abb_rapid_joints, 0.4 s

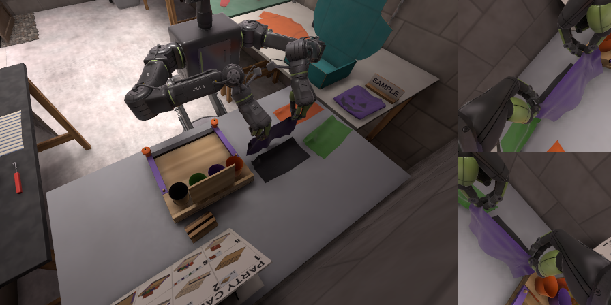R joints 100 34 -79 101 68 -80 52, 539 -76 154, 7 0 -100, 96 27 7, 0, tips 16 43 122, 24 58 125, 6 56 125, -10 43 56, -22 42 51. L joints 89 34 -64 103 62 -89 46, 535 98 154, 7 0 -100, -96 27 -6, 0, tips 16 -44 122, 23 -57 125, 6 -55 124, -10 -43 56, -22 -42 51. Torso joints 239. Base. Camera 874 -416 725, -47 30 -83, 53 85 1
T_ROB_R: MoveAbsJ [99.6,33.6,-78.9,101.3,68.1,-79.8,52.3], vmax, fine, tool0;
T_ROB_R: g_MoveTo 0.0;
T_ROB_R: Set_thumb [16.1,43.0,121.7];
T_ROB_R: Set_index [24.3,57.7,124.7];
T_ROB_R: Set_middle [5.9,56.3,124.6];
T_ROB_R: Set_ring [-10.5,43.3,55.5];
T_ROB_R: Set_little [-22.0,41.6,50.9];
T_ROB_L: MoveAbsJ [88.7,34.2,-64.1,103.0,62.4,-88.7,46.4], vmax, fine, tool0;
T_ROB_L: g_MoveTo 0.0;
T_ROB_L: Set_thumb [15.9,-44.1,122.0];
T_ROB_L: Set_index [23.1,-57.0,124.7];
T_ROB_L: Set_middle [5.8,-55.1,124.1];
T_ROB_L: Set_ring [-10.4,-42.6,55.7];
T_ROB_L: Set_little [-21.9,-41.7,51.2];
Set_torso [238.9];
Set_base [0.0,0.0,0.0];

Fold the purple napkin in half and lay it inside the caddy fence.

T_ROB_R: g_MoveTo 0.2;
T_ROB_R: Set_thumb [16.0,49.0,119.5];
T_ROB_R: Set_index [22.9,51.6,122.5];
T_ROB_R: Set_middle [5.7,51.8,122.6];
T_ROB_R: Set_ring [-10.7,43.7,55.2];
T_ROB_R: Set_little [-21.2,40.7,51.7];
T_ROB_L: MoveAbsJ [88.6,34.5,-64.0,103.3,62.5,-88.7,46.4], vmax, fine, tool0;
T_ROB_L: Set_thumb [16.9,-50.4,119.6];
T_ROB_L: Set_index [22.0,-51.2,122.7];
T_ROB_L: Set_middle [5.6,-51.8,122.6];
T_ROB_L: Set_ring [-10.6,-42.6,55.8];
T_ROB_L: Set_little [-21.3,-41.3,51.6];
